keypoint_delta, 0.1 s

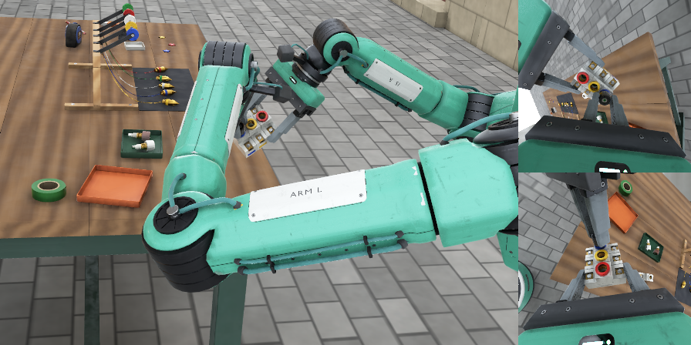R 52 504 1283, -58 81 -2, -63 -44 64, 70. L 6 494 1230, 14 76 64, -33 64 -69, 22. Camera 657, 4 43 90, 100 -9 0

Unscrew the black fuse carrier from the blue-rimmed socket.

R500499499493495509508506493 L501500501517493503480507495
